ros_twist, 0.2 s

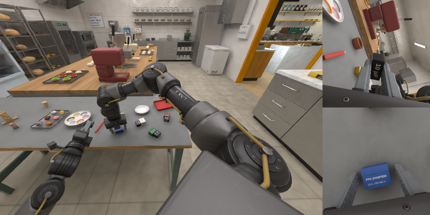R 639 -224 869, 24 -9 -97, -37 -93 0, 67. L 669 -95 979, 78 -63 0, -32 -39 86, 19. Camera 111 -63 1391, 56 -58 -59, -72 -69 0

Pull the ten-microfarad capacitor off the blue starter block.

right_twist: {linear: {x: 0.001, y: 0.001, z: 0.032}, angular: {x: 0.00, y: 0.00, z: 0.00}}
right_gripper: {position: 0.067}
left_twist: {linear: {x: 0.000, y: 0.000, z: 0.000}, angular: {x: 0.00, y: 0.00, z: 0.00}}
left_gripper: {position: 0.000}
